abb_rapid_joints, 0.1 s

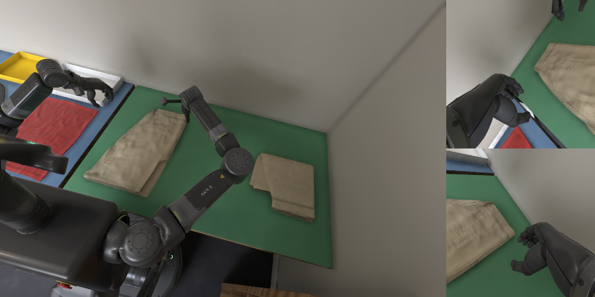R joints 97 37 -84 85 75 -66 28, 613 -140 143, -6 -2 -100, 92 39 -6, 44, tips 15 17 124, 21 76 126, 4 77 125, -12 77 122, -28 79 110. L joints 71 45 -41 103 64 -87 17, 549 218 179, 0 1 -100, -90 43 1, 44, tips 15 -17 124, 21 -76 125, 4 -77 126, -13 -77 122, -27 -79 109. Torso joints 217. Base. Camera 3 -367 885, 54 3 -84, 22 -97 11
T_ROB_R: MoveAbsJ [97.0,36.8,-84.4,85.3,74.8,-65.6,28.0], vmax, fine, tool0;
T_ROB_R: g_MoveTo 44.0;
T_ROB_R: Set_thumb [14.8,17.4,124.4];
T_ROB_R: Set_index [21.4,76.2,125.7];
T_ROB_R: Set_middle [3.9,76.6,125.5];
T_ROB_R: Set_ring [-12.5,77.0,121.8];
T_ROB_R: Set_little [-27.8,78.6,109.7];
T_ROB_L: MoveAbsJ [70.8,45.3,-41.3,102.9,64.4,-87.2,17.0], vmax, fine, tool0;
T_ROB_L: g_MoveTo 44.3;
T_ROB_L: Set_thumb [14.8,-17.3,124.3];
T_ROB_L: Set_index [21.3,-76.5,125.4];
T_ROB_L: Set_middle [4.0,-76.8,125.5];
T_ROB_L: Set_ring [-12.7,-77.0,121.7];
T_ROB_L: Set_little [-27.3,-79.1,109.3];
Set_torso [217.0];
Set_base [0.0,0.0,0.0];

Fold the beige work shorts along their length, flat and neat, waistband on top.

T_ROB_R: MoveAbsJ [96.0,34.7,-84.6,82.3,74.2,-64.4,27.2], vmax, fine, tool0;
T_ROB_R: g_MoveTo 45.6;
T_ROB_R: Set_thumb [14.8,16.6,124.4];
T_ROB_R: Set_index [21.4,77.1,125.7];
T_ROB_R: Set_middle [3.9,77.6,125.5];
T_ROB_R: Set_ring [-12.5,78.0,121.8];
T_ROB_R: Set_little [-27.7,78.8,109.6];
T_ROB_L: MoveAbsJ [71.5,40.8,-43.5,98.6,61.8,-86.1,16.4], vmax, fine, tool0;
T_ROB_L: g_MoveTo 44.8;
T_ROB_L: Set_thumb [14.8,-16.3,124.3];
T_ROB_L: Set_index [21.3,-76.7,125.4];
T_ROB_L: Set_middle [4.0,-76.9,125.5];
T_ROB_L: Set_ring [-12.7,-76.4,121.8];
T_ROB_L: Set_little [-27.0,-79.1,109.3];
Set_base [-0.1,0.2,0.0];
